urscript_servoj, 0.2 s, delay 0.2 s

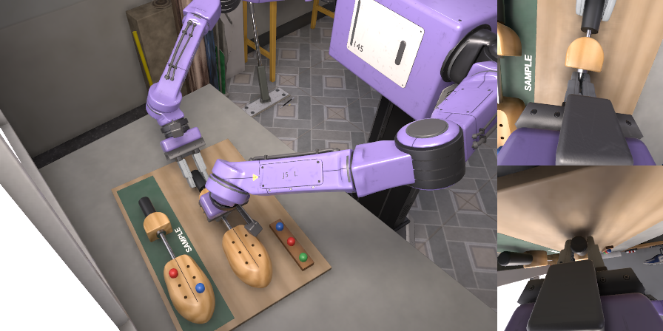R joints 91 30 60 70 -12 -54 109, 593 -66 35, 0 71 -71, -100 0 0, 28. L joints 95 20 63 69 -40 -65 -37, 594 51 35, 0 -35 -94, -100 1 0, 9. Torso joints 721. Base. Camera 787 528 792, -32 -57 -76, -86 52 -2
servoj([1.5941, 0.5256, 1.0510, 1.2183, -0.2024, -0.9399, 1.9051]) # right
rq_move(180) # right
servoj([1.6617, 0.3540, 1.0929, 1.2017, -0.7048, -1.1266, -0.6391]) # left
rq_move(230) # left
set_torso([0.721])
set_base([0.000, 0.000, 0.0000])

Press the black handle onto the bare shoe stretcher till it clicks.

servoj([1.5956, 0.4821, 1.0462, 1.2086, -0.2026, -0.9137, 1.9191]) # right
rq_move(255) # right
servoj([1.6599, 0.3266, 1.0920, 1.1843, -0.7006, -1.1243, -0.6284]) # left
rq_move(254) # left
set_base([0.000, 0.000, -0.0003])
